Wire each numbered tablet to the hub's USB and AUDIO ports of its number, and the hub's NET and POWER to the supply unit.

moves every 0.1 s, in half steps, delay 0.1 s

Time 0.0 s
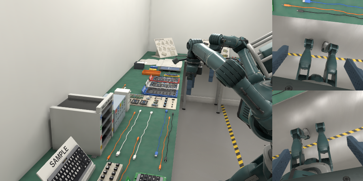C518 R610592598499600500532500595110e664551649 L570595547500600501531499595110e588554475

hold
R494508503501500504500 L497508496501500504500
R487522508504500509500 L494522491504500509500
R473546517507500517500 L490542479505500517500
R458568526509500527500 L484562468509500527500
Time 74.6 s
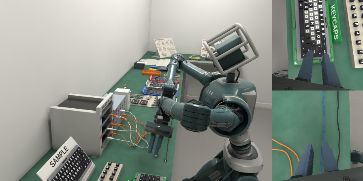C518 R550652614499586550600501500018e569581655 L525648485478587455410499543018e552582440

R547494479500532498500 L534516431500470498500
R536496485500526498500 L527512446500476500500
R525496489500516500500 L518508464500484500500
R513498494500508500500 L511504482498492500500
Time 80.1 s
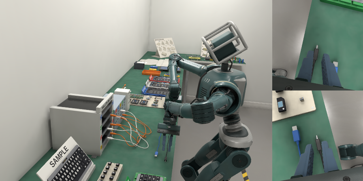C518 R572669667511587549597500477018e574590708 L545669527489587451402500521018e572597486

hold
R500500500500502500500 L502500500
hold
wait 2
R501514504500498500500 L499514496500498500500
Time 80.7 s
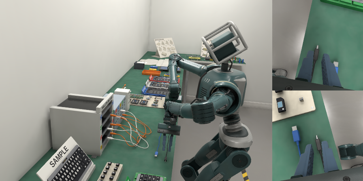C518 R572669667512587549597500477018e574590708 L545669527489587451402500521018e572597486

R501528508500496500500 L499530492e501522496
R502536510500494500500 L499542492500498498500e497524496
R501540508 L499544492e494526503
R501534504 L499534496500498500500e496520501
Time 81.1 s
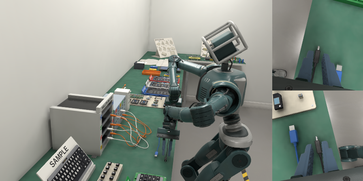C518 R573675669510586549598500479018e573593708 L545676526491587451402501519018e571600486

R500520502 L500522500e498512498
R500508500 L500510500
R500504500
L500504500
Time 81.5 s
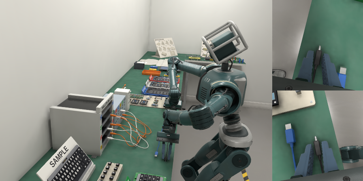C518 R573678669510586549598500479018e573596708 L545679525491586451402500518017e571603487

hold
R500504500498500498482 L500504500500500500483
hold
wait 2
R504504499500498498500 L500502500
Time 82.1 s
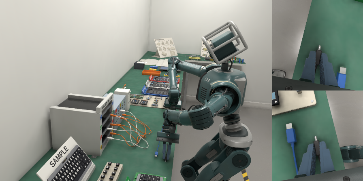C518 R572678669510587549598500480010e573596708 L545679526491586450402500518010e570603487

R502498500 L500494500502502500500
R502490500500494498500 L498482500502504500500
R498476500500490500500 L493464507500506500500
R494466501500486500500 L489450520498510500500
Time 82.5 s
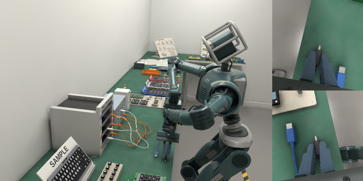C518 R573678669509587549598500482010e573595708 L545678526490587451402500520010e572603486

R489460504500480500500 L480446538500516498500
R483456507500476500500 L469446556500522500500
R473458509500474500500 L462450572500526500500
R465464510500472500500 L458458583500530500500
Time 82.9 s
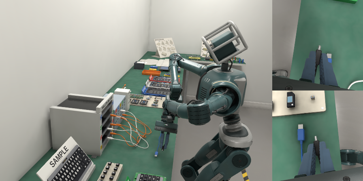C518 R570669670502587550600500496010e575589710 L540666533484587453405500531010e567598490

R461470511500472500500e518470509 L459464589500530500500e439462570
R459472511500472500500 L464470592500530500500
R458474514500472500500 L470476595500530500500
R458476514500472500500 L475482596500530500500
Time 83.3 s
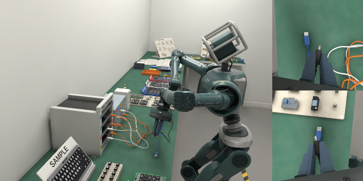C518 R562662672491587549598500518010e579583712 L531658553474586457414500552010e553591504

R456480514500472500500 L477486600502530500500
R454486514500472502500 L479490599502530500500
R454492514500470502500 L479490599500530500500e472486580
R452494517500470500500 L480488601500528500500e476488582
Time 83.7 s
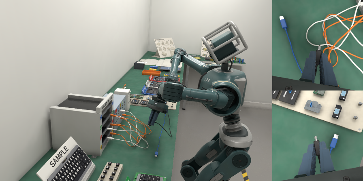C518 R552657675481587546592500539010e584581716 L526654574466587464428501570010e544588522

R450494517500472500500 L480488601502528500500e482492578
R452496517500472500500 L481490599502530500500e487494573
R452498517500472500500 L482488601500530502500
R452496517500472500500 L482488601500530502500
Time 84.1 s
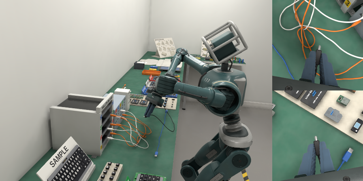C518 R542656679471587541581500558010e587581719 L521652597459587472445501584010e539585539

R452496517500470500500 L480488601502530500500
R452498517500470500500 L480488601502530500500
R454500514500472500500 L477492598500530500500
R454502514500472500500 L472494594500528500500
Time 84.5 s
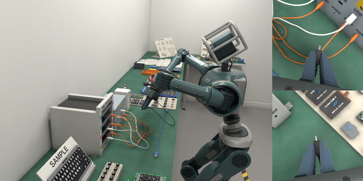C518 R531655682463587534567500575010e591583722 L517649619453587483466501594010e539585556

R453506512498472500500 L461498586502528500500
R455510512498472500500 L451504576502528500500
R455516512500472502500e500506502 L442516563502528502500
R457520510500472502500e498506500 L440528551502528502500
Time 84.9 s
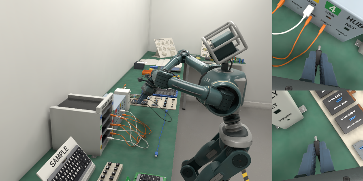C518 R521657685457587524549500587010e592585724 L508649638451587493487501599010e540588569

R457520508500472500500e496514503 L448546538500528500500
R461520509500474500500 L460558526500526500500
R467516508500478500500 L476566512502524502500
R475512507500482500500 L484564503502520502500
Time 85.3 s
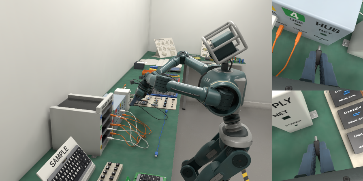C518 R511661687452587515530500595010e591588724 L497658648451587503507501600010e540596574

R482510503500486500500 L492548499500514500500
R488506502500492500500 L496530501500508500500
R494502501 L498514500500504500500
hold
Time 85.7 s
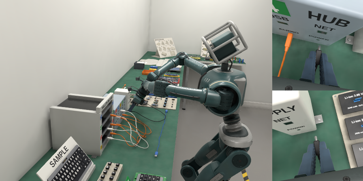C518 R507663688451587510520500598010e590590724 L495668648451587509519500598010e539602572

hold
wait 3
R502500500
hold
hold
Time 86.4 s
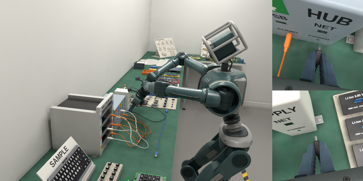C518 R507663688451587510520500598010e590590724 L495669648451587510519500598010e539602572

hold
R491508485 L500500498
R483516471498500502500 L497500496
R477520463 L493500495
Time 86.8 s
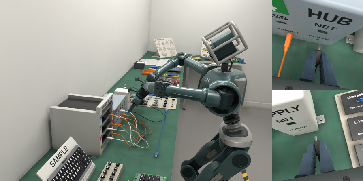C518 R506665686451587510520500598010e589590724 L495669648451587510519500598010e539602572

R476520466498498502500 L491500494502502502500
R480514477 L489500498
R482504493 L488500500500500500500
R484500501 L487500504
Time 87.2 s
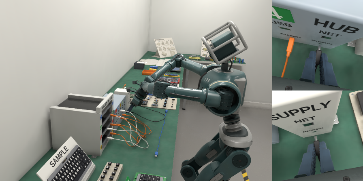C518 R501668680450586509519501598010e583592719 L492669647451586511520499598010e538602571

R482500503 L485500505
R478500504 L481500506500500502500
R475500507500500502500 L477498506
R472500505 L475500507
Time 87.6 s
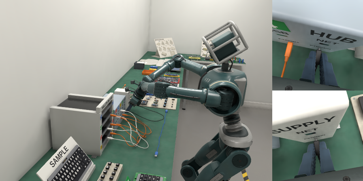C518 R498668681450586509519501598010e581593717 L490669648451587510520500598010e539603573

R472500505501500504500 L479500506503500504500
R474500505 L479500506
R476500504 L481500506
R488500502501498504500 L492498503
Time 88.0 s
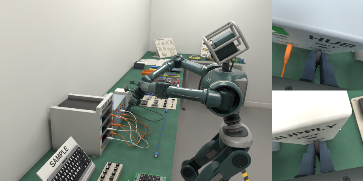C518 R497668681451587509520501598010e580594716 L490669648451587509519500598010e539604574

R498500500500498502500 L502498500502502502500
R500500500 L504498499
L504498499500500500500
hold
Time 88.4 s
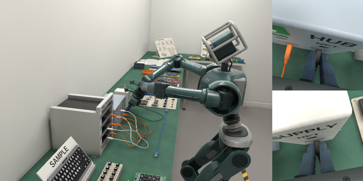C518 R497668681451586509519501598010e580593717 L490669648451586511520499598010e539603572

hold
R500500500500500500500 L500500500
L500500500500500500500
hold
hold
R502500500500500500510 L502500500500500500510
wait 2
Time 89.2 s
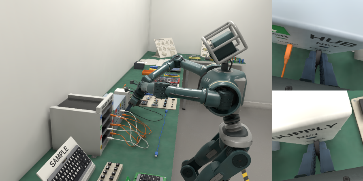C518 R497668681450586509519501598010e580593717 L490669648451586511520500598010e539603572

hold
R500496500 L502496498
R506490497 L508490497
R513482496500502500500 L517480491500496500500
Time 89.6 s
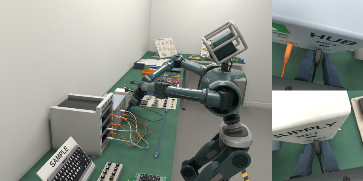C518 R497668681450586509519501598020e581593717 L490669647451586510520500598020e539603572

R524476496500508500500 L527472479500492500500
R534474496500516500500 L536470465500486498500
R546476496500524500500 L545472447500476498500
R552478495500530500500 L553476434500470500500
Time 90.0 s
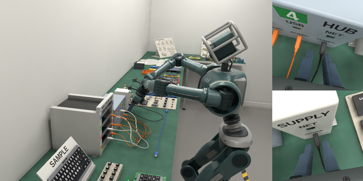C518 R502663680451586512525501597020e583590718 L496663643451587508514499599020e538598567

R554482494500534500500 L556478425498466500500
R556488494500536500500 L553482419498464500500
R558490496500538500500 L548488414500462500500
R558490496500538498500 L543492409500462498500
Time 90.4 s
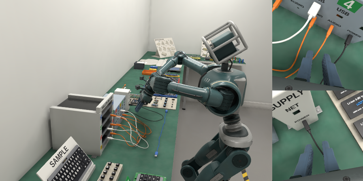C518 R514659679455586524548501588020e585587719 L508658628450586495490499599020e537592558

R556492496500536498500e499482492 L536496406498464498500
R556496496502536500500 L532500405498464498500
R559500498502536500500 L531502403500462498500
R559502498500536498500 L529502401500462500500
